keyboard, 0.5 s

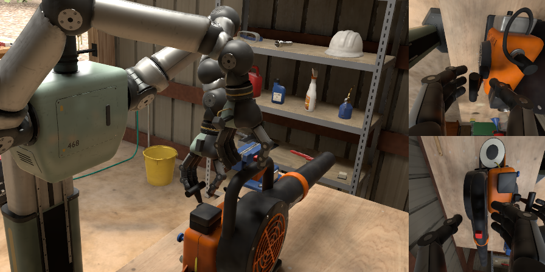R 115 388 849, 17 98 -6, -81 18 56, 54, tips 0 -37 145, 23 35 147, 0 35 147, -23 35 147. L 18 530 977, -13 96 -24, 83 -3 -56, 42, tips 0 33 145, 23 -26 146, 0 -27 146, -23 -29 145. Camera 1628, 2 36 93, 100 -5 0

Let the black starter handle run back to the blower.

R> a21 r58 s14 z7 thumb 0 1 0 L> d9 r69 w41 z21 thumb 0 4 -1 index 0 -7 0 middle 0 -7 -1 ring 0 -6 0
